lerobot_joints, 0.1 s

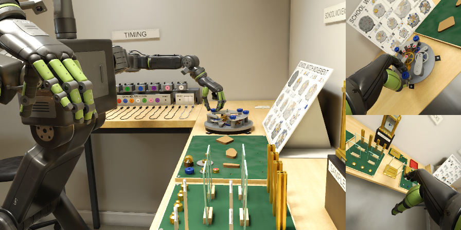R joints -17 79 59 116 86 -97 16, 348 -457 255, 0 0 -100, 100 0 0, 96, tips 15 -12 123, 21 106 124, 4 106 125, -13 107 122, -28 104 102. L joints 103 110 -106 114 86 -52 -2, 348 495 67, 0 0 -100, -99 10 0, 24, tips 15 -28 124, 24 -66 126, 7 -66 125, -10 -41 61, -21 -40 56. Torso joints 430. Base. Camera 683 -835 344, -36 91 -21, 93 35 -5
{"right_j1.pos": -17.2, "right_j2.pos": 79.0, "right_j3.pos": 59.2, "right_j4.pos": 115.6, "right_j5.pos": 86.2, "right_j6.pos": -96.8, "right_j7.pos": 16.2, "right_grip.pos": 100, "right_thumb_x.pos": 14.9, "right_thumb_y.pos": -12.0, "right_thumb_z.pos": 123.1, "right_index_x.pos": 21.1, "right_index_y.pos": 105.6, "right_index_z.pos": 124.2, "right_middle_x.pos": 3.9, "right_middle_y.pos": 106.3, "right_middle_z.pos": 125.3, "right_ring_x.pos": -12.5, "right_ring_y.pos": 106.7, "right_ring_z.pos": 121.6, "right_little_x.pos": -28.1, "right_little_y.pos": 104.4, "right_little_z.pos": 102.2, "left_j1.pos": 103.2, "left_j2.pos": 110.2, "left_j3.pos": -105.9, "left_j4.pos": 114.0, "left_j5.pos": 85.6, "left_j6.pos": -51.6, "left_j7.pos": -1.8, "left_grip.pos": 25, "left_thumb_x.pos": 15.4, "left_thumb_y.pos": -27.7, "left_thumb_z.pos": 123.8, "left_index_x.pos": 23.6, "left_index_y.pos": -66.2, "left_index_z.pos": 125.5, "left_middle_x.pos": 6.8, "left_middle_y.pos": -66.4, "left_middle_z.pos": 125.5, "left_ring_x.pos": -9.9, "left_ring_y.pos": -40.8, "left_ring_z.pos": 61.5, "left_little_x.pos": -21.5, "left_little_y.pos": -39.8, "left_little_z.pos": 56.0, "t1.pos": 430.3, "forward.pos": 0.0, "left.pos": 0.0, "turn_left.pos": 0.0}

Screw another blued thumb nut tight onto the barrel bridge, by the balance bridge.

{"right_j1.pos": -17.1, "right_j2.pos": 79.3, "right_j3.pos": 59.3, "right_j4.pos": 115.4, "right_j5.pos": 86.4, "right_j6.pos": -96.9, "right_j7.pos": 16.2, "right_grip.pos": 100, "right_thumb_x.pos": 14.9, "right_thumb_y.pos": -12.0, "right_thumb_z.pos": 123.1, "right_index_x.pos": 21.1, "right_index_y.pos": 105.6, "right_index_z.pos": 124.2, "right_middle_x.pos": 3.9, "right_middle_y.pos": 106.3, "right_middle_z.pos": 125.3, "right_ring_x.pos": -12.6, "right_ring_y.pos": 106.7, "right_ring_z.pos": 121.6, "right_little_x.pos": -28.2, "right_little_y.pos": 104.3, "right_little_z.pos": 102.2, "left_j1.pos": 102.4, "left_j2.pos": 109.9, "left_j3.pos": -105.7, "left_j4.pos": 120.8, "left_j5.pos": 66.5, "left_j6.pos": -55.9, "left_j7.pos": 31.5, "left_grip.pos": 25, "left_thumb_x.pos": 14.7, "left_thumb_y.pos": -27.2, "left_thumb_z.pos": 123.8, "left_index_x.pos": 23.6, "left_index_y.pos": -65.4, "left_index_z.pos": 125.5, "left_middle_x.pos": 6.8, "left_middle_y.pos": -66.0, "left_middle_z.pos": 125.4, "left_ring_x.pos": -10.0, "left_ring_y.pos": -40.7, "left_ring_z.pos": 63.0, "left_little_x.pos": -21.5, "left_little_y.pos": -39.5, "left_little_z.pos": 57.4, "t1.pos": 428.4, "forward.pos": 0.0, "left.pos": 0.1, "turn_left.pos": 0.0}
